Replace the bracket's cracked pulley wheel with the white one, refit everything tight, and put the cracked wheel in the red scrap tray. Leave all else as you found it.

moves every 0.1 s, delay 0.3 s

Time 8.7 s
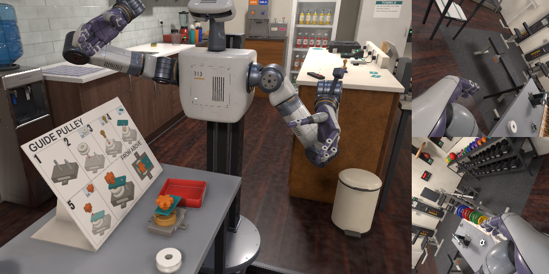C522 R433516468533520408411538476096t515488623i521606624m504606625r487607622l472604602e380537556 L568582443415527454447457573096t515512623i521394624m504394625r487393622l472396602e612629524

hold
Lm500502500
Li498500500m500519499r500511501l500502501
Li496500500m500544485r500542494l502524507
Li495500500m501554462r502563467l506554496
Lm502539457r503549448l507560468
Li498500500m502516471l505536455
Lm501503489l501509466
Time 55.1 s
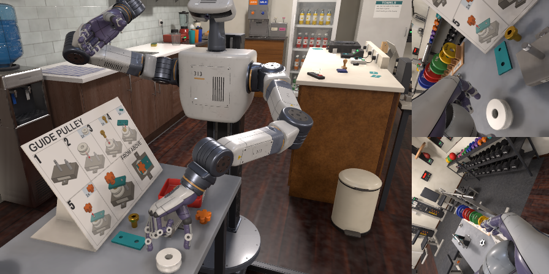C522 R433516468533520408411538476096t515488623i521606624m504606625r487607622l472604602e380537556 L480624390503592461600500507045t515495624i515412626m506457574r490460566l479461559e563582463

L500508500
L500502500
L500500500
Lt500494500i500504500
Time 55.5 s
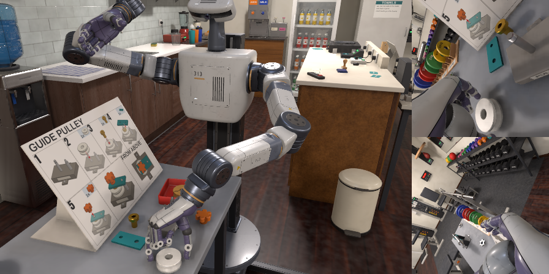C522 R433516468533520408411538477096t515488623i521606624m504606625r487607622l472604602e380537556 L480632390503592461600500507045t515495624i515412626m506457574r490460566l479461559e562585464

Lt500488500i500510500
Lt500489500i500511500
Lt500490500i500511500
Lt500498500i501504500m500500499
Lt501492499i502509499m501500497r500500497l500500498
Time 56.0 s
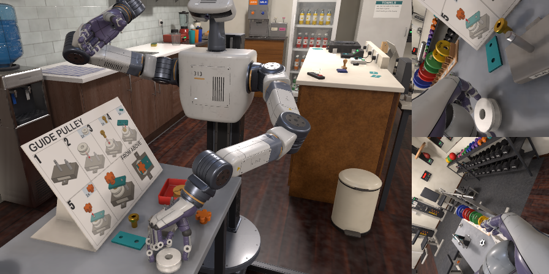C522 R433516468533520408411538477096t515488623i521606624m504606625r487607622l472604602e380537556 L480632390503592461600500507037t515489624i515417626m506457574r490460566l479461559e562586464

Lt501487498i502513498
L500501500t501486498m500500497r500500497l501500497
Lt501483498i501515498m500500497r500500497
Lt501484498m500500497r500500497l501499498
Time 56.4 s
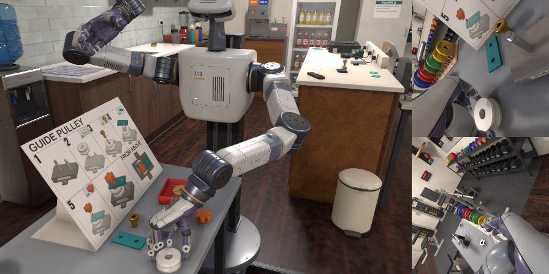C522 R433516468533520408411538477096t515488623i521606624m504606625r487607622l472604602e380537556 L480632390503592461600500507035t515488625i515419626m506457573r490460565l479461559e562586464

Lm500500497r500500497l500500498
L500498500e501496499
L500490500m500500497r500499497l500500498e502492498
L500478501e504488497
L498466507m500500497l500499498
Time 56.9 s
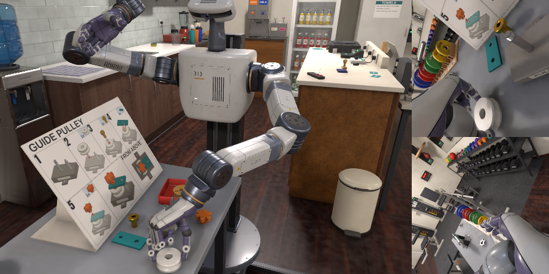C522 R433516468533520408411538476096t515488623i521606624m504606625r487607622l472604602e380537556 L480632390503592461600500507034t515487624i515420625m506457568r490460560l479460555e562586464

L497460515m500499498r499499498
L496464527500503500500
L495473537500507500500m500499499r500499499l500499499
L494484544500508500500
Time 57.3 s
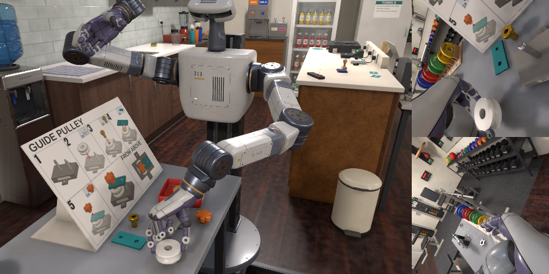C522 R433517468533520408411538477096t515488623i521606624m504606625r487607622l472604602e380537556 L479624391503592461600500507034t515487624i515420625m506457565r490459558l479460553e564581463

L493491547500508500500e519498502
L493497547501508500500e516499502
L494499542501507500500
L496505529
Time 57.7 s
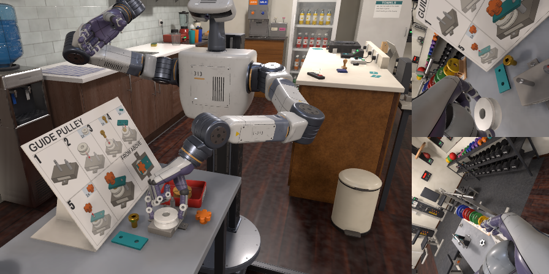C522 R433516468533520408411538476096t515488623i521606624m504606625r487607622l472604602e380537556 L477612405500592460600500500035t515487624i515420625m506455563r490458556l478459551e571578463

L497509515501502500500
L499508506
hold
L500500500
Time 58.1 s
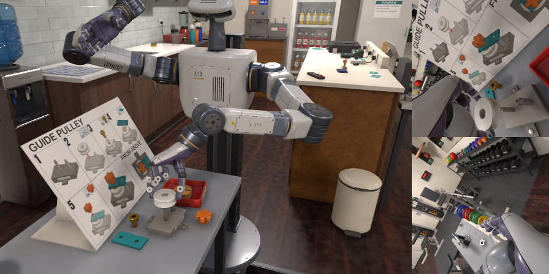C522 R433516468533520408411538476096t515488623i521606624m504606625r487607622l472604602e380537556 L475611423496592460600500491035t515487624i515420625m506455563r490458556l478459551e576578463

hold
hold
L499504499
L499507498
L500511499
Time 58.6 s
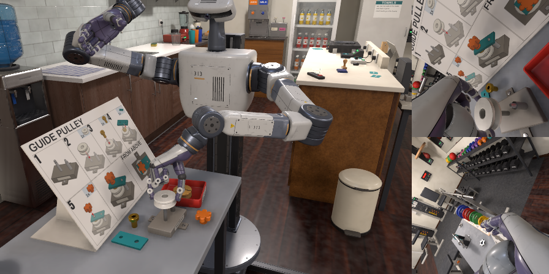C522 R433516468533520408411538477096t515488623i521606624m504606625r487607622l472604602e380537556 L474613424496592461599500490035t515487624i515420625m506455563r490458556l478459551e577579464

L500513500t502484498r499499499
L500518500
L500521499
L500521500
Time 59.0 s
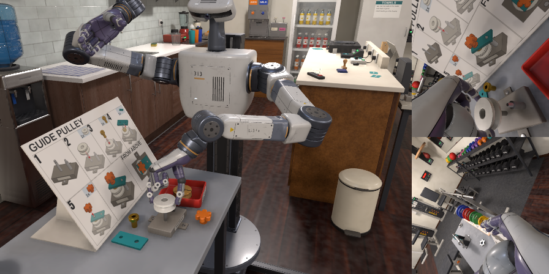C522 R433516468533520408411538477096t515488623i521606624m504606625r487607622l472604602e380537556 L474617424496592461599500490035t515487624i515420625m506455563r490458556l478459551e576581464

L500517500
L500509500
L500504500t501488499i501511499
Lt500496500i500504500
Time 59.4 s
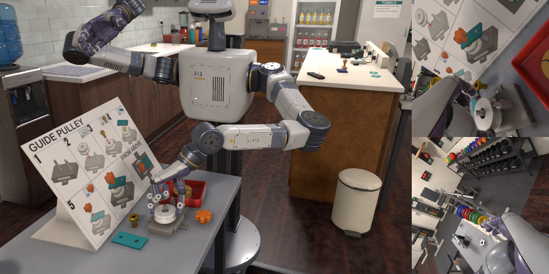C522 R433516468533520408411538477096t515488623i521606624m504606625r487607622l472604602e380537556 L474625424496592461599500490035t516487624i515420625m506455563r490457556l478459551e576585465

L500500500t500501500i500499500
Lt500503500i500497500
Lt500505500i500495500
Lt500507500i500493500m500501505r500502504l500501502
Lt500504500i500496500m500500506r500501504l501502505
Lm500500506r500502507l500501504
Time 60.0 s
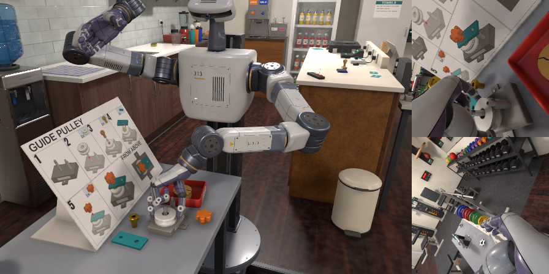C522 R433516468533520408411538476096t515488623i521606624m504606625r487607622l472604602e380537556 L474627424496592461599500490038t515489624i515418625m506455563r490457556l478459551e576586465

Lm500500506
Lr500500503l500500502
Lr500500502
L500500500m500500502r500500502l501500502
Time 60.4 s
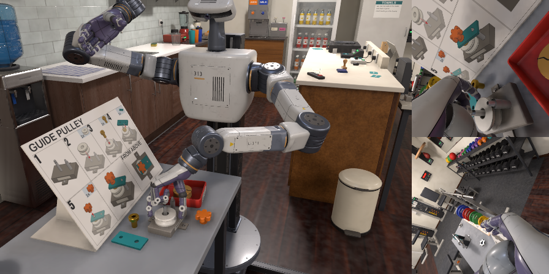C522 R433516468533520408411538477096t515488623i521606624m504606625r487607622l472604602e380537556 L474627424496592461599500490046t515495624i515412626m506456569r490459561l478460555e577586465

Lm500500503r500500502
L500499500l501500502
L499490500
L496481500t499494500i500505500l500501501
L483480500500501500500t499488500i500511500m500500499
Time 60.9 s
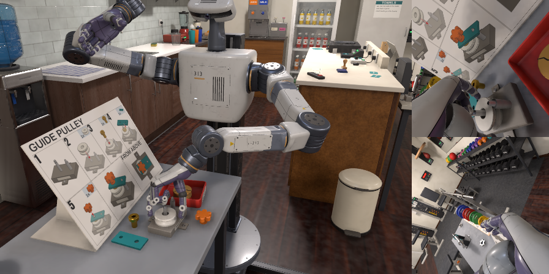C522 R433516468533520408411538476096t515488623i521606624m504606625r487607622l472604602e380537556 L474626424496592461599500490045t515495624i515412626m506457574r490460565l479460558e577586465

L470486500500503500500t500489500i500511500
L461496500500504500500t500490500i500510500e464494496
L459503500500504500500t501498500i501503500
L467506500t502492499i501508499m500500497r500500498l501499498
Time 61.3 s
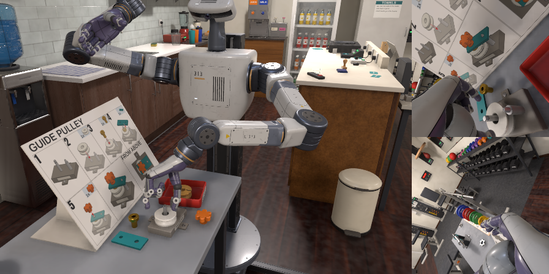C522 R433516468533520408411538477096t515488623i521606624m504606625r487607622l472604602e380537556 L470620424495592461599500489033t515486624i515420626m506456575r490460566l478461559e574583464

L478504500500502500500t501487498i501514497r500500497
L489502500t500498500i500501500m500500501r500500501l500500501
Li499495501r500500502
hold
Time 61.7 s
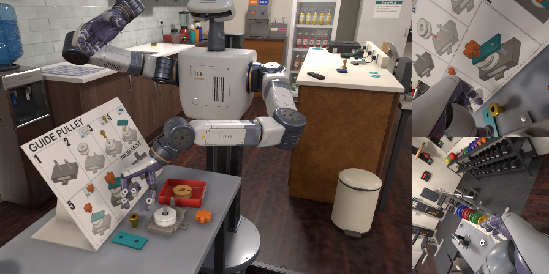C522 R433516468533520408411538477096t515488623i521606624m504606625r487607622l472604602e380537556 L455621423494592462599500484021t515479624i516430625m506456572r490460565l479461558e559582463

hold
L501510500
L501519500
L501520500
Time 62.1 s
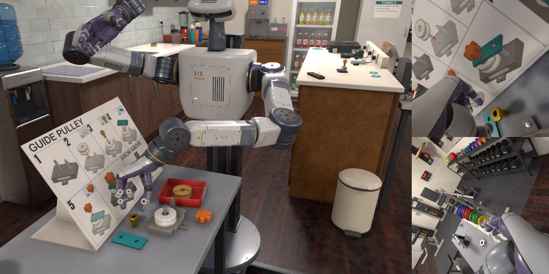C522 R433516468533520408411538476096t515488623i521606624m504606625r487607622l472604602e380537556 L453621423493592462599500483022t515479624i515428625m506457574r490460566l478461560e556582463

L500514500
L500508501
hold
L500500500
